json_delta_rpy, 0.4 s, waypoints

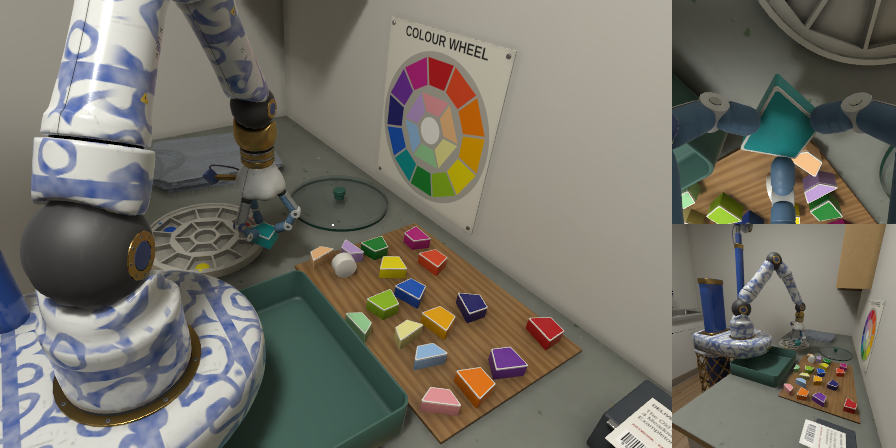R 347 268 104, 1 0 -100, 90 43 1, 39, tips 0 -26 132, 24 14 133, -25 13 133. Base. Camera 71 -413 614, 45 69 -56, 85 -53 3

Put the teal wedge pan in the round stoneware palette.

{"arm": {"position": {"x": -83.8, "y": 99.3, "z": -14.5}, "rotation": {"roll": 1.3, "pitch": 0.5, "yaw": -25.6}, "grip": 0.17, "thumb": {"thumb_x": 0.0, "thumb_y": 4.6, "thumb_z": -2.6}, "index": {"index_x": -9.2, "index_y": -3.0, "index_z": -4.4}, "middle": {"middle_x": 9.5, "middle_y": -4.0, "middle_z": -5.0}}, "base": {"forward": 0.0, "left": 0.1, "turn_left": 0.0}}
